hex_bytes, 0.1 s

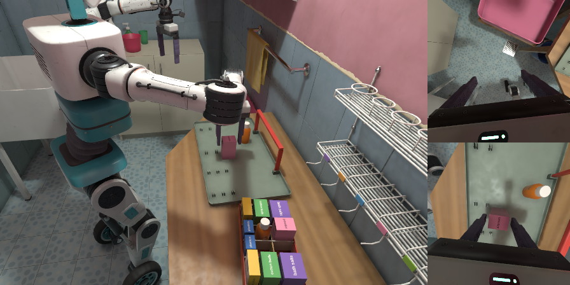R 71 605 794, 0 100 0, 99 0 11, 71. L -220 461 1314, 0 100 0, 65 0 -76, 128. Base. Camera 687, 1 61 79, 100 -2 0

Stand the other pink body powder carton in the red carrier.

800800800800800800A01800800800800800800000800800800
